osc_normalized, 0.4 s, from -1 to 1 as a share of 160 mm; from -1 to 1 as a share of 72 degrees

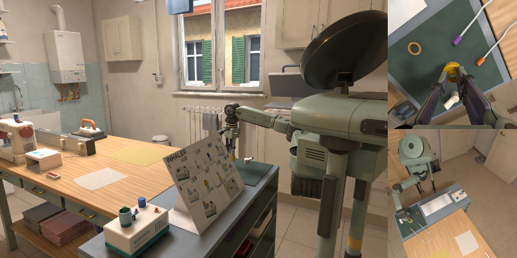R 776 -244 903, 3 0 -100, 96 -28 3, 20. Base. Camera -123 808 1382, 73 -64 -24, -66 -75 -3

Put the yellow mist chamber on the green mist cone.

[0.136, 0.358, 0.404, 0.002, -0.169, -0.143, 1.00, 0.000, 0.000, 0.000]
